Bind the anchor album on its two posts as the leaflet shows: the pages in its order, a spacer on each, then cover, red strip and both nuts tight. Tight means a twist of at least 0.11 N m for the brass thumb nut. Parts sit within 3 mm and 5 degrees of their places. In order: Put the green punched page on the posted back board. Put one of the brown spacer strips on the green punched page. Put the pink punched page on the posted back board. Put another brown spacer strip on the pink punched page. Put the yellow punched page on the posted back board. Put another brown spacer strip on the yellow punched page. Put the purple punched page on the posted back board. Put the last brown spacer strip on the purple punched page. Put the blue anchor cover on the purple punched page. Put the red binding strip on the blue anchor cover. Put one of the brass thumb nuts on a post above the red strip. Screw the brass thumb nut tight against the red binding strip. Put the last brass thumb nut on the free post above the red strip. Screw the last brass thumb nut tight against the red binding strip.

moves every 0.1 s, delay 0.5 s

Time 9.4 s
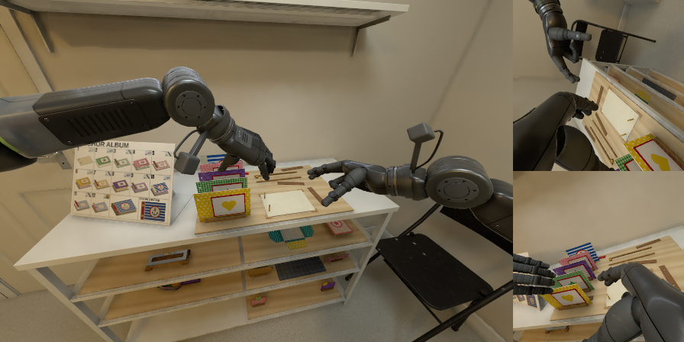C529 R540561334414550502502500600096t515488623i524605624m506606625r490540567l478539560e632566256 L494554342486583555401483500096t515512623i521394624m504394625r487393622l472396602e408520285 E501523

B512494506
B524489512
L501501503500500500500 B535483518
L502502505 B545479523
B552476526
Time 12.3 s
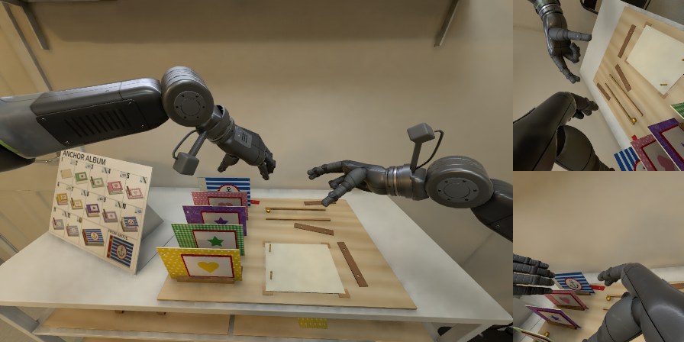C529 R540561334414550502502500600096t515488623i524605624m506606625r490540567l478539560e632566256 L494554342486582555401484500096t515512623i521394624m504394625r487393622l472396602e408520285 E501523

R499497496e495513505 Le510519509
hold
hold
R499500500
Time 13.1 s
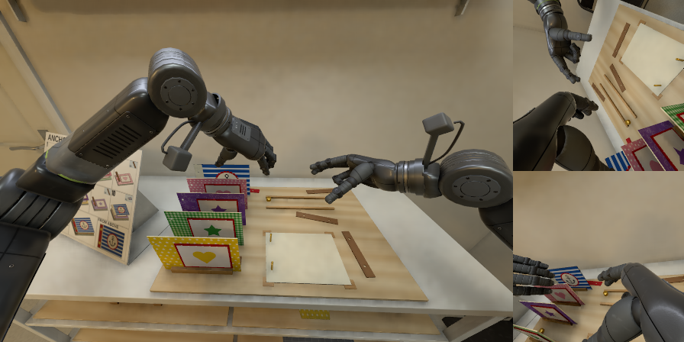C532 R540559328414550502503500600096t515488623i524605624m506606625r490540567l478539560e628578257 L494552336487583555401484500096t515512623i521394624m504394625r487393622l472396602e414547296 E501523

E485583
E484584
E488561
hold
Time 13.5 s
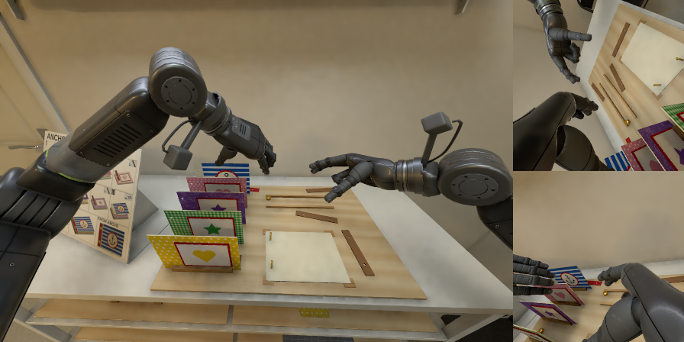C533 R540559328414550502502500600096t515488623i524605624m506606625r490540567l478539560e628578257 L494552336486583554401484500096t515512623i521394624m504394625r487393622l472396602e413546296 E501524

hold
hold
hold
hold
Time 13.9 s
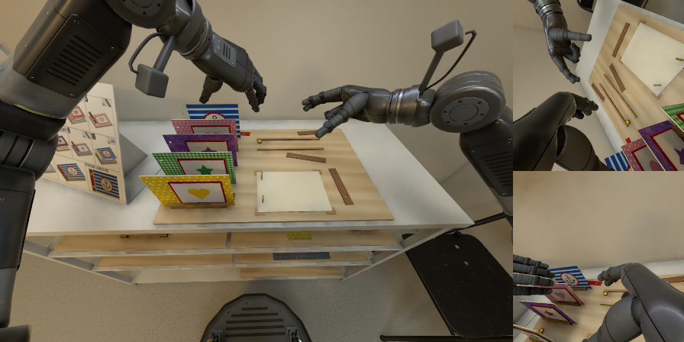C551 R534551333414550497497500600096t515488623i524605624m506606625r490540567l478539560e626571267 L488545339483583554401484495096t515512623i521394624m504394625r487393622l472396602e410539294 E498543

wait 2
Re504492497
Re508482494
Re511476491
Re509476492
Re508478492
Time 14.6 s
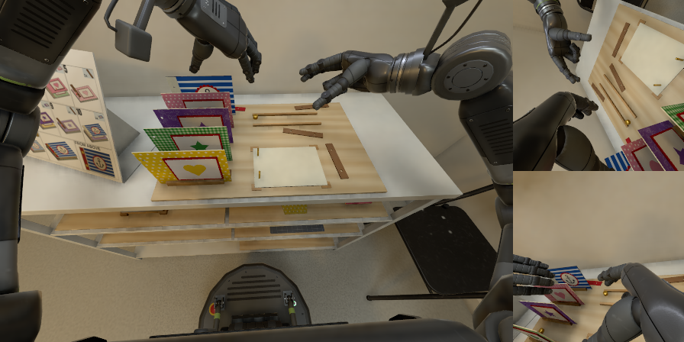C555 R532550335414550496495500600096t515488623i524605624m506606625r490540567l478539560e625569270 L486543340483583553402484493096t515512623i521394624m504394625r487393622l472396602e409537294 E497547

Re506479494
Re505480494
Re504482494
Re503482495
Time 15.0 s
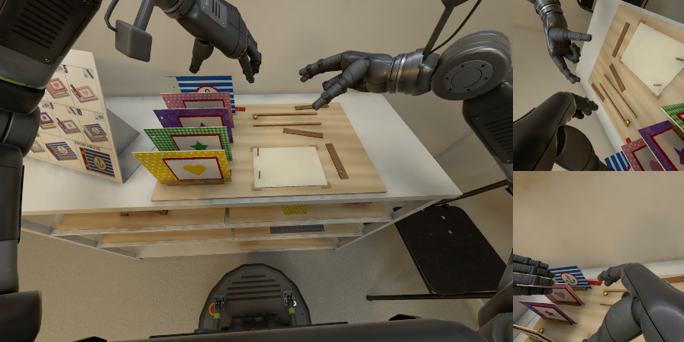C555 R532550335414550496495500600096t515488623i524605624m506606625r490540567l478539560e628563268 L486543340483583553402484493096t515512623i521394624m504394625r487393622l472396602e409537294 E497547

Re503483495
Re502485496
Re501483496
Re501484496
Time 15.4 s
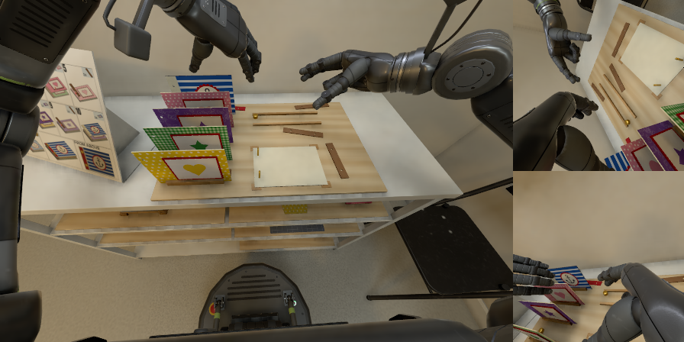C555 R532549335414550496495500600096t515488623i524605624m506606625r490540567l478539560e631554265 L486543340483583553402484493096t515512623i521394624m504394625r487393622l472396602e409537294 E497547

hold
hold
hold
R487510496500500501500t500504501i500493501m500496500 Lt500496501i500504501m500504500r500505500l500503502
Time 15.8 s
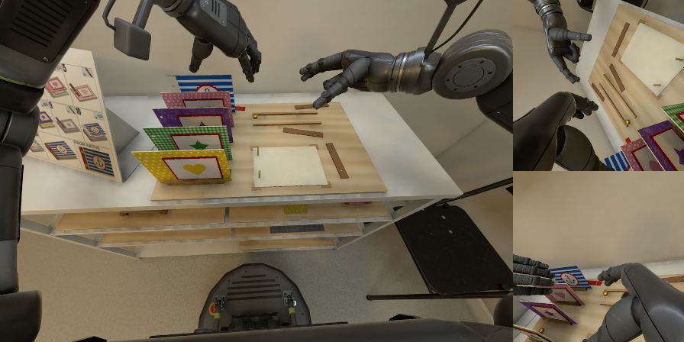C555 R532549335414550496495500600096t515488623i524605624m506606625r490540567l478539560e632547263 L486543340483583553402484493096t515512623i521394624m504394625r487393622l472396602e409537294 E497547

R475521493500500503500t500510501i500489501m500490500 Lt500490501i500510501m500510500r500510500l500507504
R463530491500500505500t500511501i500486501m500488500e493505516 Lt500489501i500512501m500512500r500512500l500509505
R458534490500500506500t500512500i500488500m500488500e489509522 L498499500501500500500t500488500i500512500m500512500r500512500l501509504
R456536488500500506500t500512500i500489500m500488500e486518526 Lt500488500i500511500m500512500r500512500l501510504
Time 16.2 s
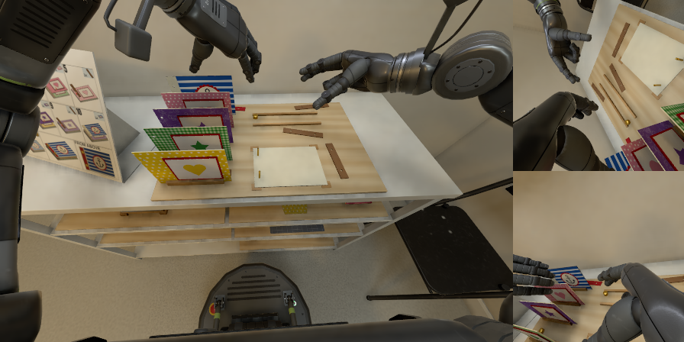C555 R532549335414550496495500600096t515488623i524605624m506606625r490540567l478539560e632543262 L486543340483583553402484493096t515512623i521394624m504394625r487393622l472396602e409537294 E497547

R457536486500500507500t500513500i500489500m500488500 L499499500t500488500i500511500m500512500r500512500l501509502
R458535487500500507500t500514500i500489500m500488500 L500500500t500487500i500512500m500512500r500512500l500511501
R459533488500500506500t500512500i500489500m500488500 Lt500488500i500511500m500512500r500512500l500512500
R462522491500500504500t500510500i500488500m500488500 Lt500489500i500512500m500512500r500512500l499511500
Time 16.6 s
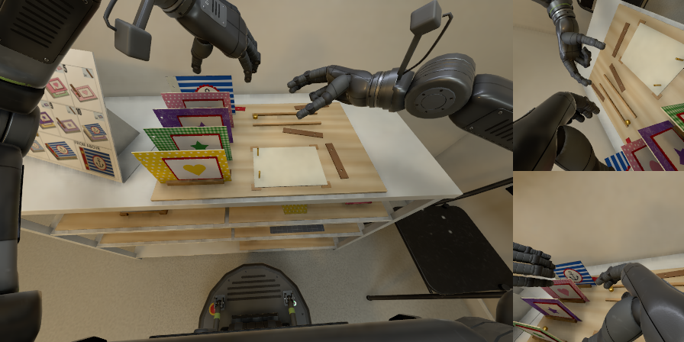C555 R524557333412547496496500600085t515496624i524594626m506598625r490540567l478539560e630544265 L486543340483583553402484493085t515503624i521404626m504402625r488402622l472402606e409537294 E497547

R468511494501501503500t500509500i500495500m500488500 Lt500491500i500512500m500512500r500512500l500512500
R481502498501501501500t500508500i500494500m501495500 Lt500491500i500513500m500512500r500512500l500512500
Rt500503500m501496500 L499499498t500491500i500512500m500512500r500512500l500512500
Rt500503500m500498500 Lt500490500i500506500m500505500r500505500l500505500
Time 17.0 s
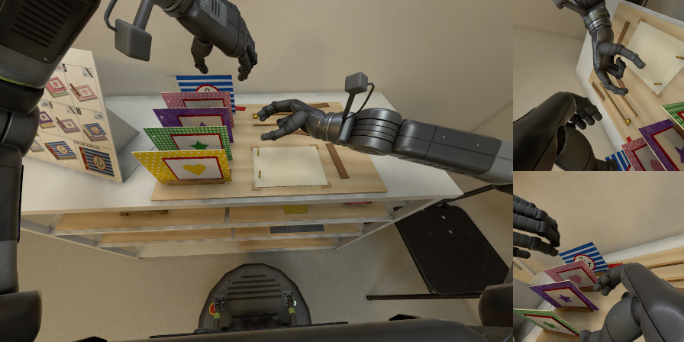C555 R506572328408539495495500600056t515511624i524580626m506583625r490540567l478539560e624556276 L486543340482582554402484493057t515489624i521418626m504417625r488417622l473415609e409537294 E497547

Rt500502499i500498499m500497499r500500499l501500499 Lt500491500i500504500m500505500r500505500l500505500
Rt500509498i500495498m500495498r500500498l501500498 Lt501492498i500506498m500503499r500502500
Rt500501500i500499500m500499500r500501500l501500500 Lt500499500i500502500m500503500
R495500497t500504500i500498500m500498500r500501499l500500499 Lt500496499i500503499m500501499
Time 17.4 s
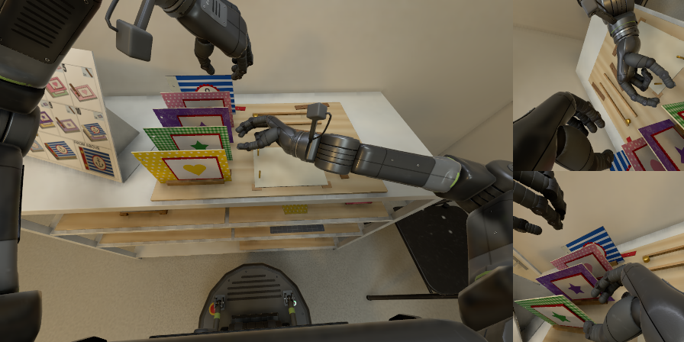C555 R494578326406534495495500600032t515523624i524571626m506569625r490540567l478539560e615569283 L486543340483582554402484493030t515477624i521433626m504432625r488432622l472429609e409537294 E497547

R486500495t500497501i500503501m500502501r500500501l500500501 Lt501488497i500505499m500503499
R478500494e482507514 Lt500499500i500500499m500501500
R475499496 Lt499503501i500497501m500499501
R475499497 Lt499507502
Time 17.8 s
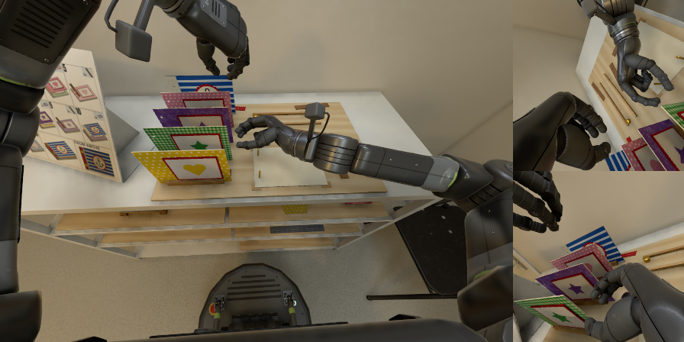C555 R494578326406535496495500600024t515527624i524566625m506566625r490540566l479539559e615569284 L486543340483582554402484493011t515466624i521441625m504440625r488439622l472437609e409537294 E497547

R476499497 Lm500499500
R481499497t500499500
hold
R498499499
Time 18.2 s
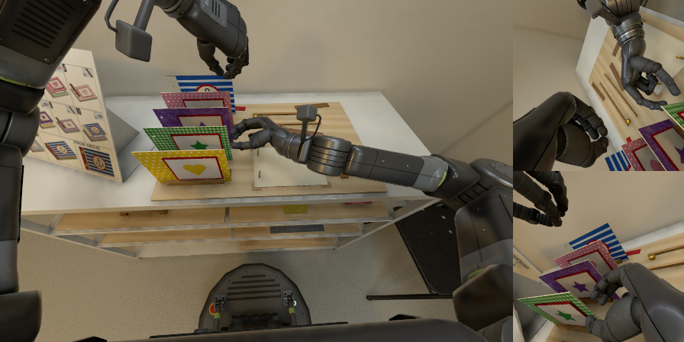C555 R489578325406535496495500600024t515528624i524567625m506566625r490540566l479539560e611571286 L486543340482582554402484493000t516458622i521445624m504442624r488440622l472438609e409537294 E497547

hold
Rt500504500i500495500m500495500
hold
Rt500504500i500495500
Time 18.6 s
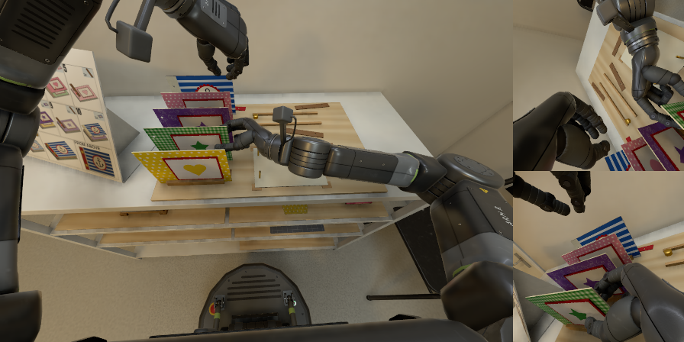C555 R479578324406535495495500600025t515527624i524567625m506567625r490540566l479539560e602574292 L486543340483582554402484493009t515465624i521441626m504441625r488440622l472438609e409537294 E497547

Rt500504500i500495500m500495500
Ri500495500m500495500
Rt500503500i500495500m500495500 L500499499
Rt500504500i500495500m500495500
